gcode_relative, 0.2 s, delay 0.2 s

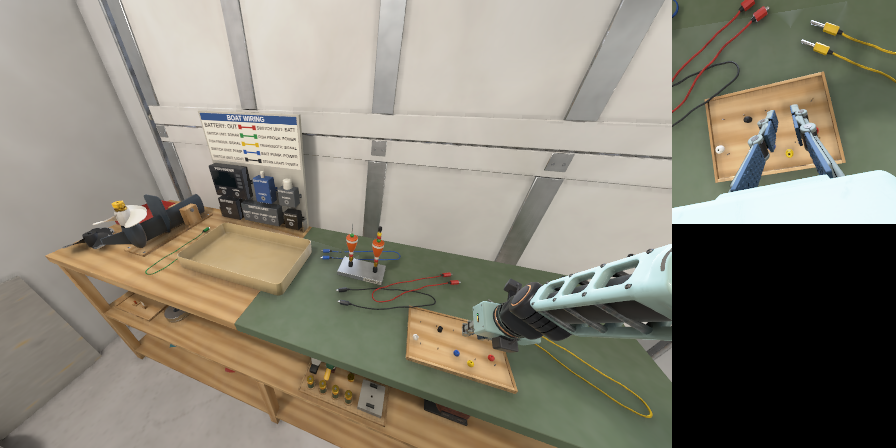R 494 105 60, 42 16 -89, 36 -93 0, 25. Camera -8 189 615, 68 51 -53, 60 -80 0

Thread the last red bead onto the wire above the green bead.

G91 G1 X-5.5 Y-21.3 Z0.0
